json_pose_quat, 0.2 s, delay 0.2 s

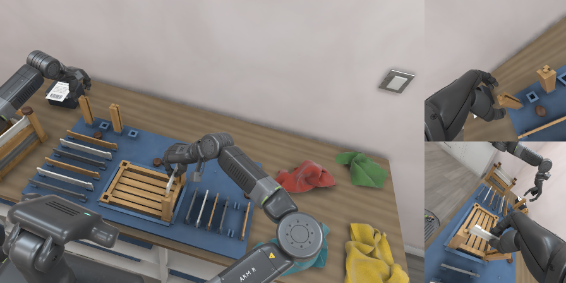R 455 -86 213, 0 7 -100, 9 99 7, 1, tips 15 38 125, 24 53 127, 7 55 126, -10 43 56, -22 42 51. L 697 371 205, 0 0 -100, -100 1 0, 56, tips 15 -11 124, 24 -82 126, 6 -82 126, -10 -40 66, -21 -39 60. Base. Camera -29 -242 1003, 64 7 -77, 24 -96 11
{"right": {"position": [0.455, -0.086, 0.213], "rotation": [0.001, 0.046, 0.998, 0.033], "gripper": 0.001, "thumb": [0.015, 0.038, 0.125], "index": [0.024, 0.053, 0.127], "middle": [0.007, 0.055, 0.126], "ring": [-0.010, 0.043, 0.056], "little": [-0.022, 0.042, 0.051]}, "left": {"position": [0.697, 0.371, 0.205], "rotation": [0.000, -0.703, 0.711, -0.001], "gripper": 0.056, "thumb": [0.015, -0.011, 0.124], "index": [0.024, -0.082, 0.126], "middle": [0.006, -0.082, 0.126], "ring": [-0.010, -0.040, 0.066], "little": [-0.021, -0.039, 0.060]}, "base": [0.000, 0.000, 0.000]}

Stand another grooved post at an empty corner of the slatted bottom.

{"right": {"position": [0.455, -0.088, 0.214], "thumb": [0.017, 0.051, 0.121], "index": [0.022, 0.045, 0.123], "middle": [0.006, 0.049, 0.123], "ring": [-0.010, 0.043, 0.055], "little": [-0.021, 0.041, 0.052]}, "left": {"position": [0.697, 0.368, 0.206], "rotation": [0.001, -0.703, 0.711, -0.001], "ring": [-0.010, -0.040, 0.065]}}
